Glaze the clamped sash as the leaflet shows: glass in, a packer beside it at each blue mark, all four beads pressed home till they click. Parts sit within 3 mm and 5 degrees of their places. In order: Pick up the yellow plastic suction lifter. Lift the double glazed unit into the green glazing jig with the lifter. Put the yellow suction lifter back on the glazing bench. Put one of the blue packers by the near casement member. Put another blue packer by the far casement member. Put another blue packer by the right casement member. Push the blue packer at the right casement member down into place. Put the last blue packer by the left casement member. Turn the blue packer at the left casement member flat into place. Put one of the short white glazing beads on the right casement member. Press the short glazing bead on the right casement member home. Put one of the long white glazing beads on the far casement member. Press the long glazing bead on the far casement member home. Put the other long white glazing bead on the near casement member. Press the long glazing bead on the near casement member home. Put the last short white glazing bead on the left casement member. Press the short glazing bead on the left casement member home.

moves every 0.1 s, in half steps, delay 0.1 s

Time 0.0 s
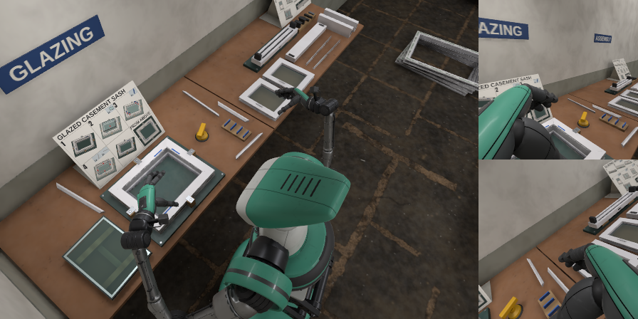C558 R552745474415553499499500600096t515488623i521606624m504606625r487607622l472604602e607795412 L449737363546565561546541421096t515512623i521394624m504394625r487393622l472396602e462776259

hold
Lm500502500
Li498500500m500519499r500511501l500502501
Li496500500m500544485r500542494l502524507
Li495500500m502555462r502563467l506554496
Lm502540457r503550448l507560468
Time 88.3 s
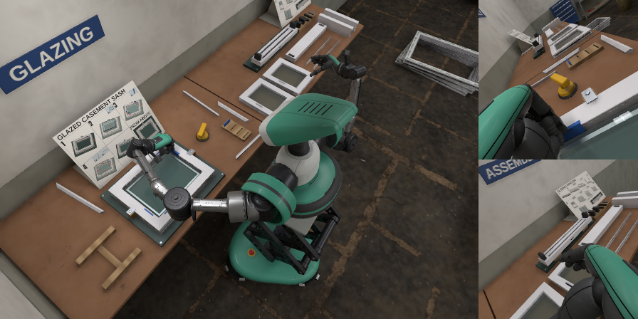C558 R596745533416553515517500598096t515488623i521606624m504606625r487607622l472604602e639795463 L433799444523596516446526420000t521456581i517453624m506456574r490459566l478461560e458751355

L500516498
L498522498i500499500
L498526498
L498530498
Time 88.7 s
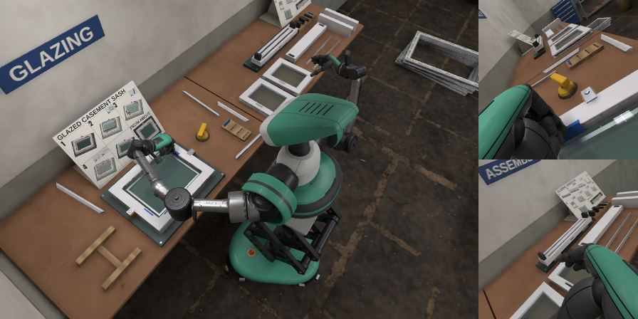C558 R597745533416553515517500598096t515488623i521606624m504606625r487607622l472604602e639795463 L433799444523596517446527420000t521456581i517453624m506456574r490459566l478461560e458751355

L498534498i500498501
L498540498
L498544498
L498546498
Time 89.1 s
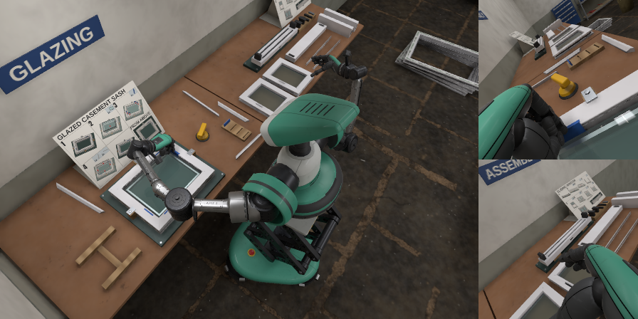C558 R597745533416553515517500598096t515488623i521606624m504606625r487607622l472604602e639795463 L433799444523596518446528420000t521456581i518453624m506456574r490459566l478461560e458751355

L499538496i499498500
L499526496
L498504498i499498501e499488496
L496480497i499497501
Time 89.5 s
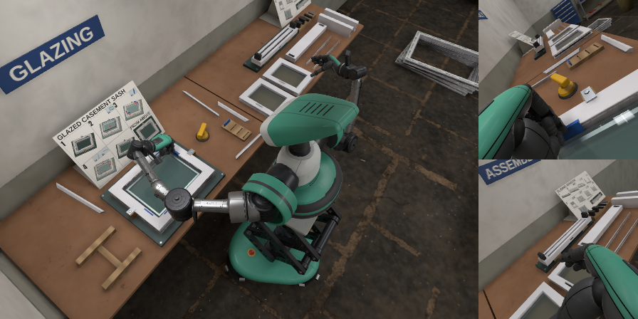C558 R597745533416553515517500598096t515488623i521606624m504606625r487607622l472604602e639795463 L433799443523596518446527420000t521456581i517452624m506456574r490459566l478461560e458752355

L498478498i499498500
L500484498i500501500
hold
Li500502500
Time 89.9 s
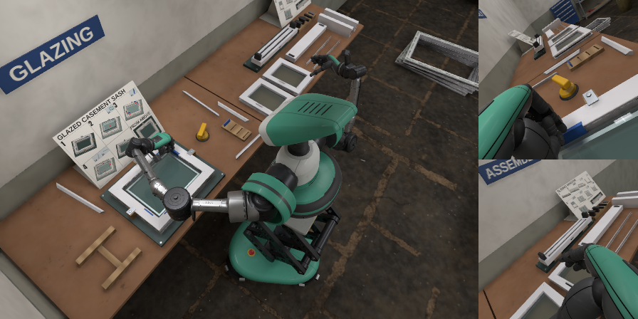C558 R596745533416553515517500598096t515488623i521606624m504606625r487607622l472604602e639795463 L433796443523596516446526420000t521455581i517451625m506456574r490459566l478461560e458749354

L500502500
L497514493
L494524487
L494528489
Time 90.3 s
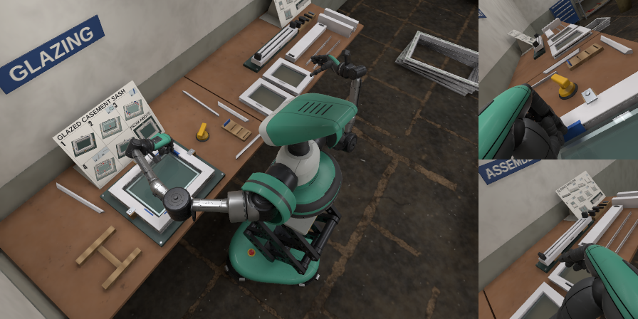C558 R596745534416553515517500598096t515488623i521606624m504606625r487607622l472604602e639795463 L432798442523596516446526420000t521456581i517453624m506456574r490459566l478461560e458749354

L497526495
L502522502
L503516505
L503508505
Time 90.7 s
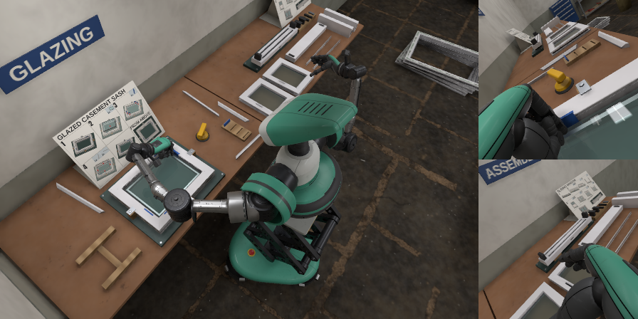C558 R596745534416553515517500598096t515488623i521606624m504606625r487607622l472604602e639795463 L432803441523596516446526420000t521456581i517453624m506456574r490459566l478461560e458752354

L504502503
L500500498
L497500493
hold
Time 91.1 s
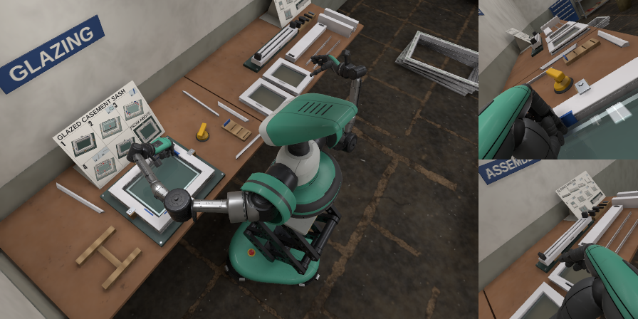C558 R596745534416553515517500598096t515488623i521606624m504606625r487607622l472604602e639795463 L432804442523596516446526420000t521456581i517453624m506456574r490459566l478461560e458752354

hold
hold
L498500498512498492500
L496502497521498484500
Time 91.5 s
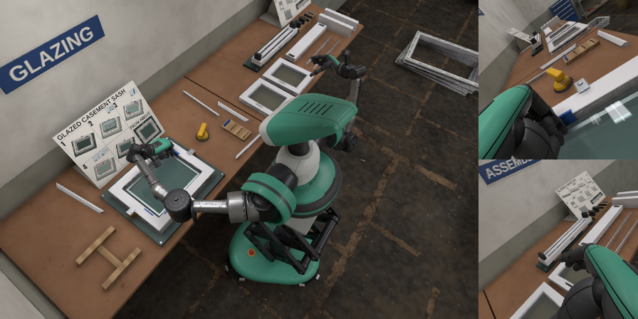C558 R596745534416553515517500598096t515488623i521606624m504606625r487607622l472604602e639795463 L432804441523596517446527420000t521456581i517453624m506456574r490459566l478461560e458752354

L495506495526500481500
L496506499528500481500e511544508
L496506499528500481500
L500506500523500484500e513542515
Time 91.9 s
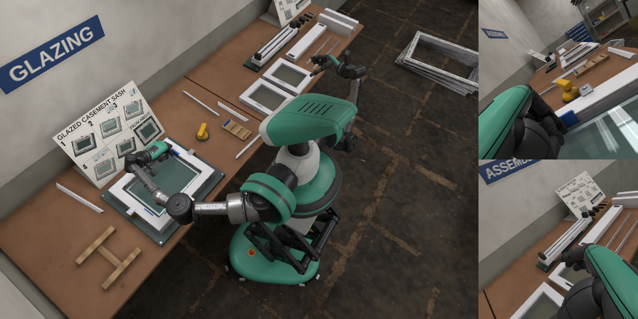C558 R596745533416553515517500598096t515488623i521606624m504606625r487607622l472604602e639795463 L432804441535587535452549427000t521456581i517453624m506456574r490459566l478461560e459759354

L502502500514500491500
L504502503
L503500505e504510503
L503500505e504512501
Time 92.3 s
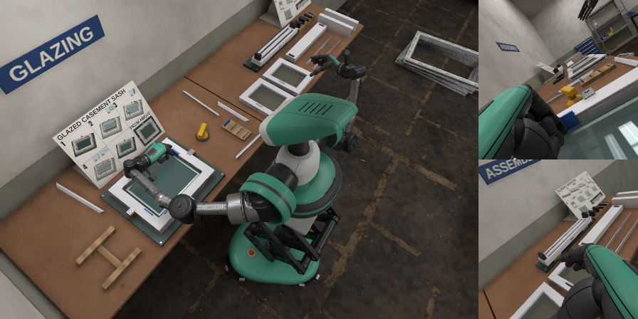C558 R596745533416553515517500598096t515488623i521606624m504606625r487607622l472604602e639795463 L432804442540581542455558432000t521456581i517453624m506456574r490459566l478461560e461765356

Le504510501
L502498502
Li500498501
hold
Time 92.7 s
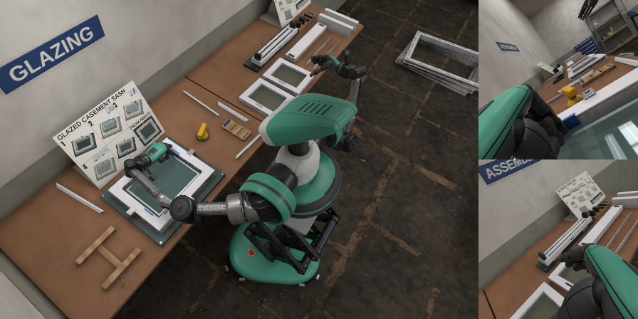C558 R596745533416553515517500598096t515488623i521606624m504606625r487607622l472604602e639795463 L432804443540581542455558432000t521456581i518454624m506456574r490459566l478461560e462767357

Li499497501
Li499496501
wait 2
L498500498
L495498495
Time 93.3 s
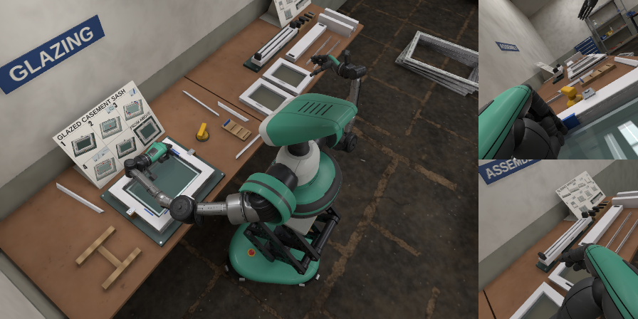C558 R596745533416553515517500598096t515488623i521606624m504606625r487607622l472604602e639795463 L432804443540581542455557432000t521456581i518454624m506456574r490459566l478461560e462767357

L495494493495500503500i499495502
L497488495488498508500i500497501
L500480498481500513500i500499500
L502474502477500516500i500502500
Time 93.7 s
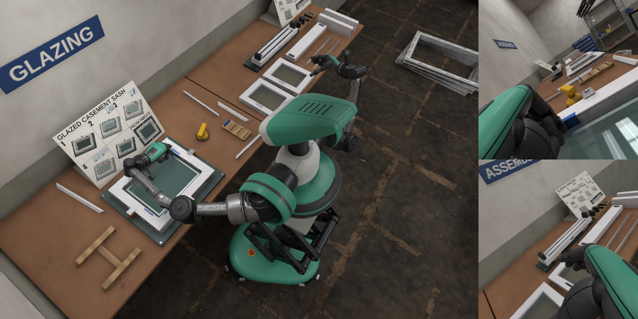C558 R596745534416553515517500598096t515488623i521606624m504606625r487607622l472604602e639795463 L432804442538584539454554430000t521456581i517450625m506456574r490459566l478461560e461766355

L505472507474500519500
L505474507474500519500
L506478509479500514500
L505486507484500509500
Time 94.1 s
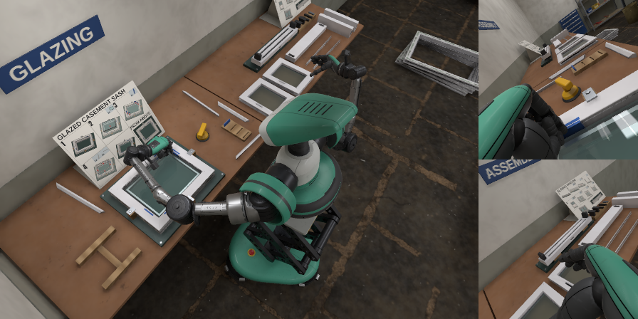C558 R596745534416553515517500598096t515488623i521606624m504606625r487607622l472604602e639795463 L432799442527594523448534422000t521456581i517453624m506456574r490459566l478461560e459759354

L503494505
L502496502498500502500
L500498500
hold
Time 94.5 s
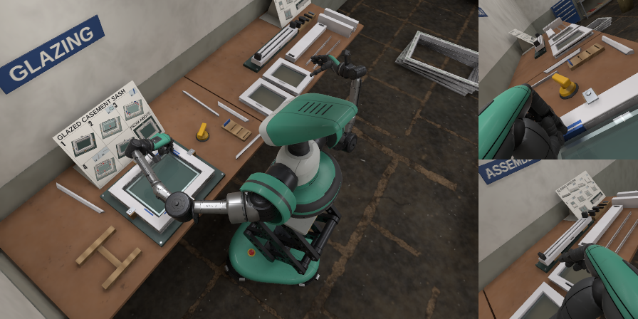C558 R596745534416553515517500598096t515488623i521606624m504606625r487607622l472604602e639795463 L433797443523596516447526420000t521456581i517453624m506456574r490459566l478461560e459757355

L500502500
L505508505502500502500
L509516508
L507518505
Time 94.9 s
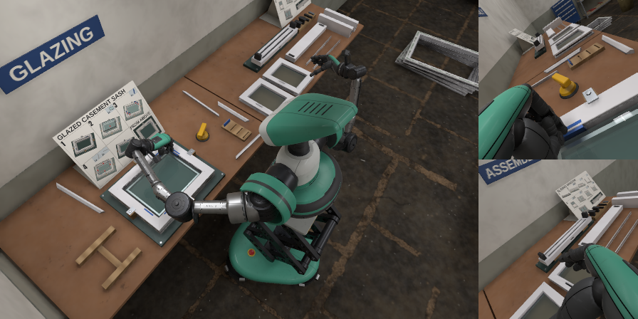C558 R596745534416553515517500598096t515488623i521606624m504606625r487607622l472604602e639795463 L433798443522596516447526420000t521456581i517453624m506456574r490459566l478461560e459757354

L502516500
L500512498
L500512498
L498516498
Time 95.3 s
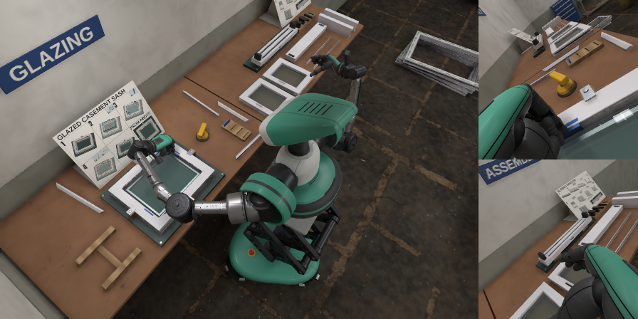C558 R596745533416553515517500598096t515488623i521606624m504606625r487607622l472604602e639795463 L434801444522596517446526420000t521456581i517453624m506456574r490459566l478461560e459759354

L498520500i500498501
L498524500
L500524500
L500516500
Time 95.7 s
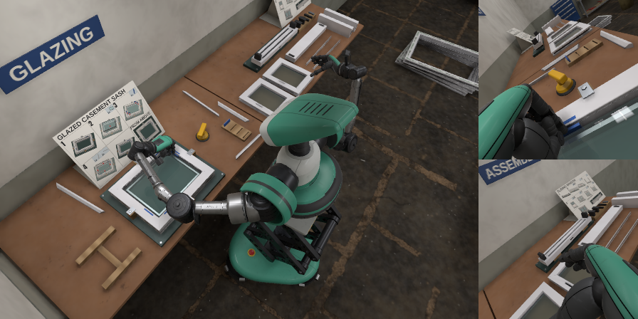C558 R597745533416553515517500598096t515488623i521606624m504606625r487607622l472604602e639795463 L433803444522596517446526420000t521456581i518453624m506456574r490459566l478461560e459759355

L500516498i499497501
L500506498
L500494498i499497501
L498472498e495482495
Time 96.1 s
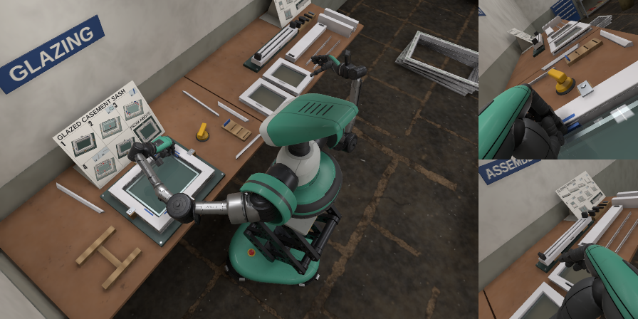C558 R597745533416553515517500598096t515488623i521606624m504606625r487607622l472604602e639795463 L433803443522596517446526420000t521456581i517453624m506456574r490459566l478461560e459760355

L498452498e495474495
L500460498i499500500
Li500501500
hold
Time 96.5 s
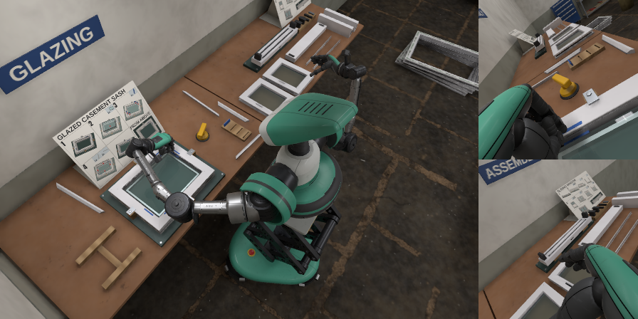C558 R596745534416553515517500598096t515488623i521606624m504606625r487607622l472604602e639795463 L433796443522596517446526420000t521455581i517451625m506456574r490459566l478461560e459756354

Li500501500
hold
L502510500
L502522500
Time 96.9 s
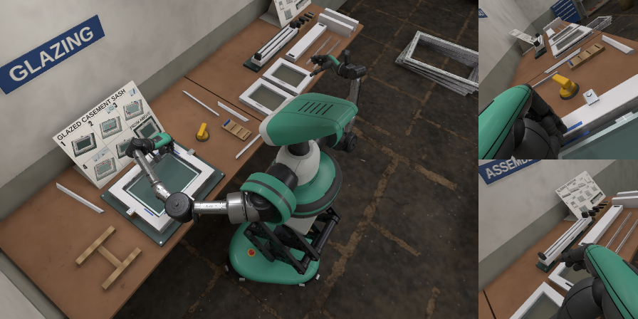C558 R596745534416553515517500598096t515488623i521606624m504606625r487607622l472604602e639795463 L433796443522596517446526420000t521455581i517452625m506456574r490459566l478461560e459756354

L502528500
L500528500
L502522500
L504516501
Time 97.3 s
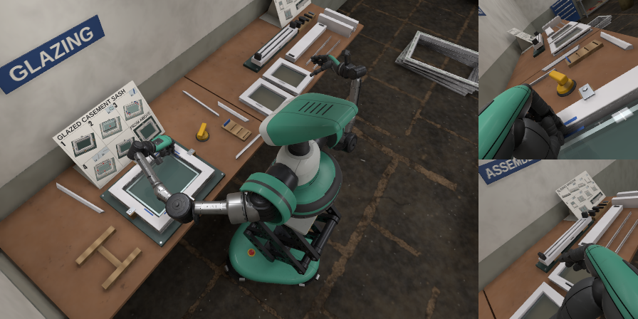C558 R596745534416553515517500598096t515488623i521606624m504606625r487607622l472604602e639795463 L433802443522596517446526420000t521456581i517453624m506456574r490459566l478461560e459758354

L504512501
L502510500
L500508502
L498506502
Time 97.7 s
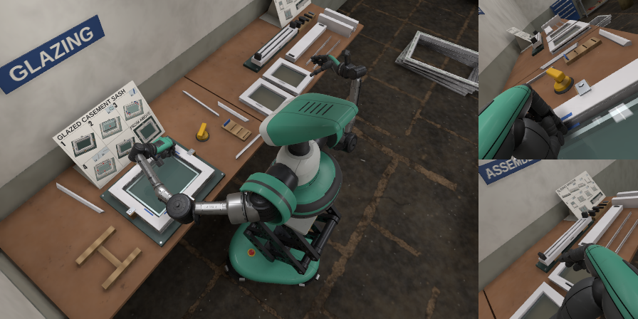C558 R596745533416553515517500598096t515488623i521606624m504606625r487607622l472604602e639795463 L434805443522596517446526420000t521456581i517454624m506456574r490459566l478461560e460760354

L498502502i500497501
L496500501
L496494501
L498488502i499497501
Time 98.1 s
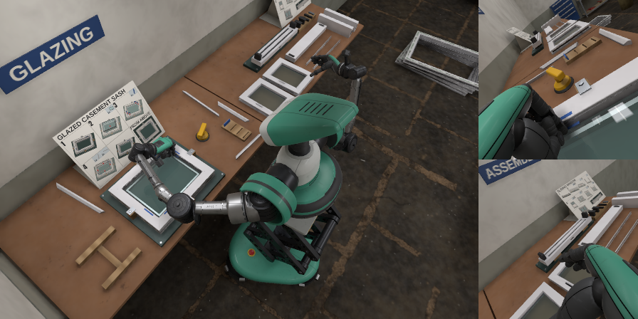C558 R596745533416553515517500598096t515488623i521606624m504606625r487607622l472604602e639795463 L433805443522596517446526420000t521456581i518453624m506456574r490459566l478461560e460760355

L500488500i499497501
hold
L500498500i499497501
hold
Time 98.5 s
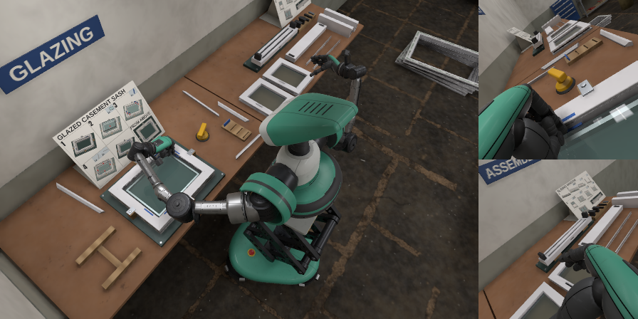C558 R596745533416553515517500598096t515488623i521606624m504606625r487607622l472604602e639795463 L433803443522596517446526420000t521456581i517452624m506456574r490459566l478461560e460759355

L500498500i499497501
L500490500
L500478500
L500464500
L500458498i500501500
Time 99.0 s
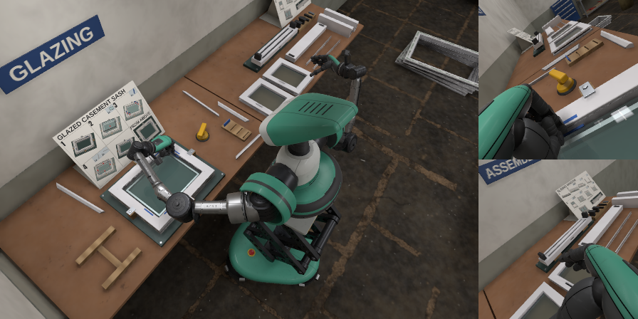C558 R596745534416553515517500598096t515488623i521606624m504606625r487607622l472604602e639795463 L433800444522596517446526420000t521455581i517450625m506456574r490459566l478461560e459758355

L500470498
Li500502499
Le496492501
hold
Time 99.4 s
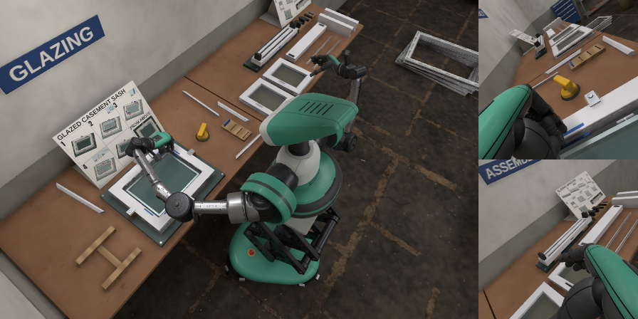C558 R596745533416553515517500598096t515488623i521606624m504606625r487607622l472604602e639795463 L433795443522596517446526420000t521455581i517452625m506456574r490459566l478461560e459757354

Li500501500
L500498500i500500501
Lt500500507i499492502
Lt498509528i497473504
